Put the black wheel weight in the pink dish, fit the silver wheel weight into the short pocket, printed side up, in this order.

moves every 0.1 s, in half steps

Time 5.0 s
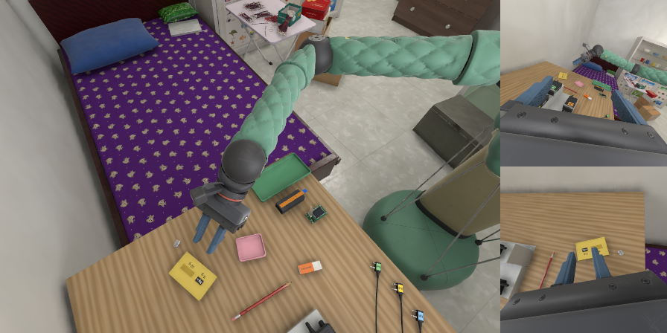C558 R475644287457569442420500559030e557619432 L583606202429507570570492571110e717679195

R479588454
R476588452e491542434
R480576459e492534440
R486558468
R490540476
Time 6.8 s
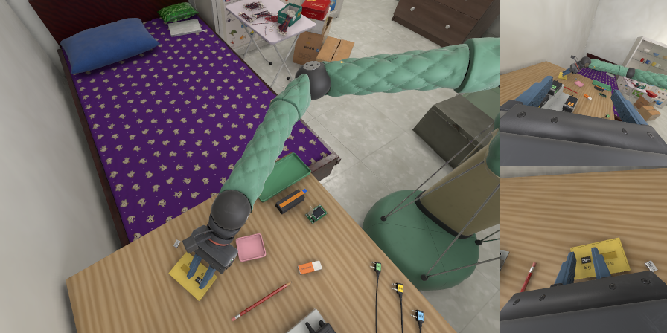C558 R468670274457569442420500559030e555631416 L583607202429507570570492571110e717679195

R504492501
R504494501
hold
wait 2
R502500500
R502506500
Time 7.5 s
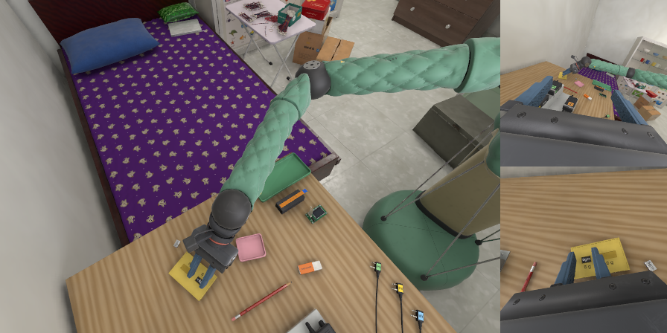C558 R468669274457569442420500559030e555631416 L583607202429507570570492571110e717679195

R501508498
R501508498
R502506500
R502506500
R502506500
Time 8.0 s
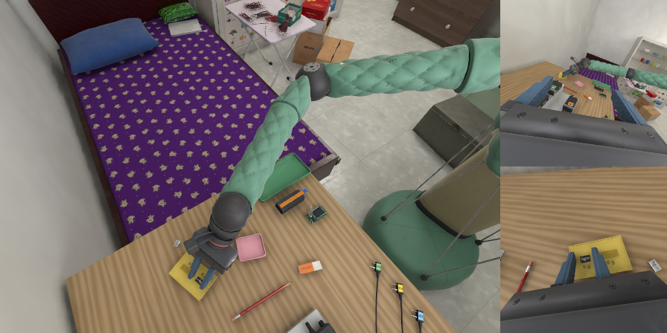C558 R467673274457569442420500559030e555632416 L583607202429507570570492571110e717679195

R502506500
R502506500
R504506499
hold
R502496500
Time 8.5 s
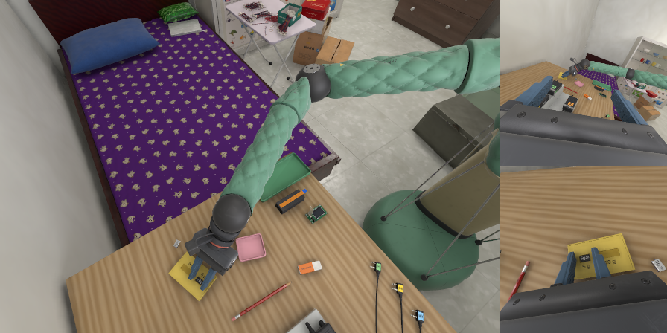C558 R467675274457569442420500559030e555633415 L583607202429507570570492571110e717679195

R502496500
hold
hold
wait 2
R502496500500500500484
hold
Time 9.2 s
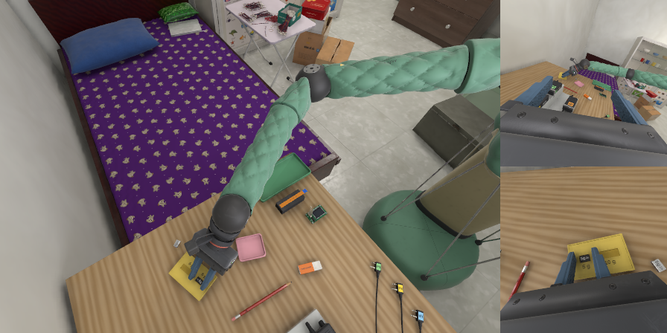C558 R467675274457569442420500559022e555633415 L583607202429507570570492571110e717679195

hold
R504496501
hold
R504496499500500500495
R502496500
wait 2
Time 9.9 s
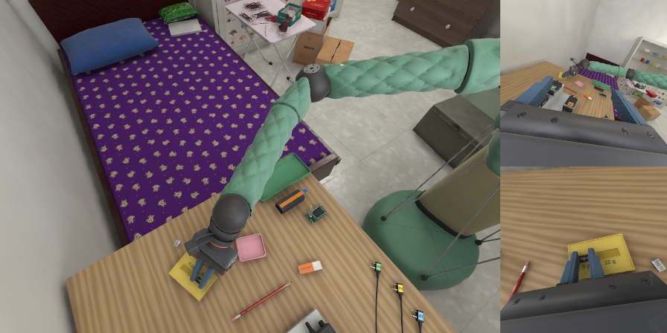C558 R467675274457569442420500559018e555633415 L583607202429507570570492571110e717679195

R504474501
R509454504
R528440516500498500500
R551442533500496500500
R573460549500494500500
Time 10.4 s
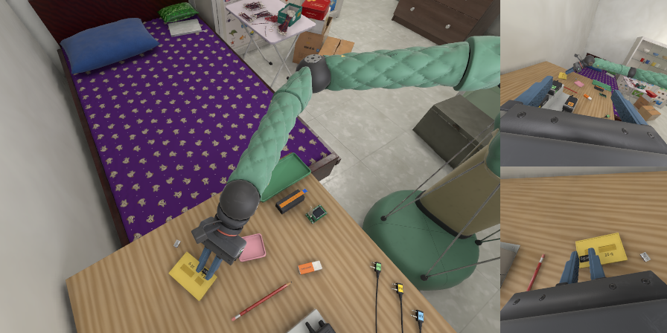C558 R475664279458569441419500558019e556629422 L583607202429507570570492571110e717679195

R585484556500494500500
R591496557500494498500 L502498500
R591500557500494498500e523486571
R579510549500494500500
R565520540500494500500
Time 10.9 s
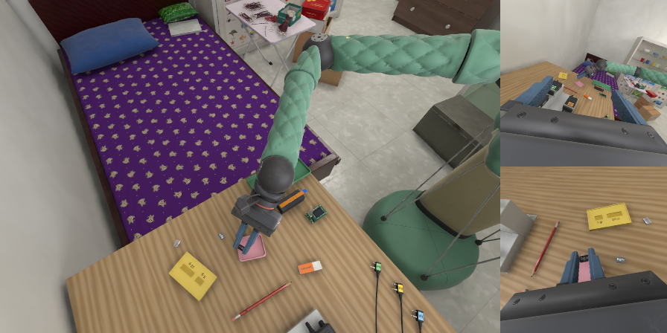C558 R495664292460569439416500555018e562625443 L583607202429507570570492571110e717679195

R543530525 L504498499
R522534513
R509530504500498500500
R504522501
hold
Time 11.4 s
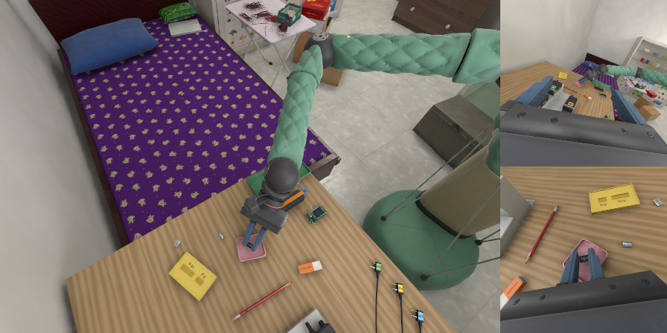C558 R501672295462569439415500553018e565626448 L583607202429507570570492571110e717679195

R504500499
L504496499
R502496500
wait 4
R502498500
R502500500
R504504501
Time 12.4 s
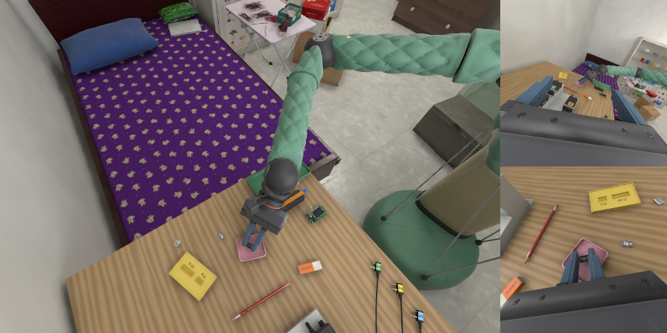C558 R500673295462569438415500553018e565627448 L583607202429507570570492571110e717679195

R504506501
R502504500
R502504500
hold
R504500499
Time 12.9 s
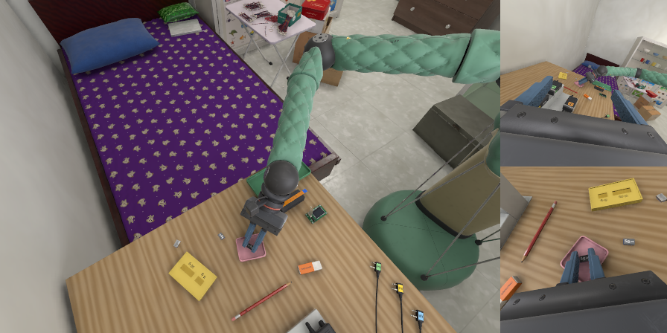C558 R501675295462569438415500553018e565627448 L583607202429507570570492571110e717679195

hold
hold
hold
R502496501500500500510
hold
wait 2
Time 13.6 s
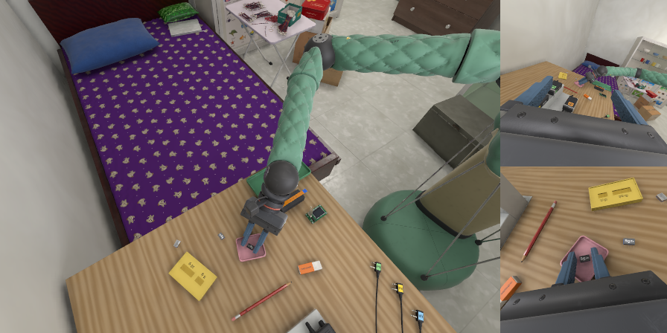C558 R501675295462569438415500553028e565627448 L583607202429507570570492571110e717679195

hold
hold
R502476500
R500456500500498500500
R484436500502496500497
R461432501502494500500e484480477
